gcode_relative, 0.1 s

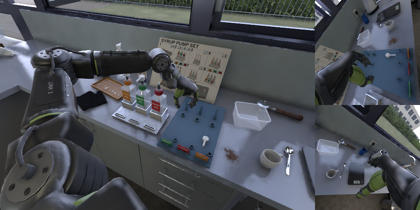R 585 -108 372, 0 0 -100, 100 0 0, 96, tips 15 -12 123, 21 106 124, 4 106 125, -13 107 122, -28 104 102. L 483 348 161, 1 0 -100, -85 52 -1, 38, tips 15 -20 124, 24 -73 125, 7 -74 125, -10 -40 66, -21 -39 59. Base. Head 48 41. Camera 80 65 576, 50 56 -66, 74 -67 0

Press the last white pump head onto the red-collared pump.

T2 G91 G1 X4.3 Y-17.4 Z-14.0 A0.0 B0.1 C0.2 S38.2
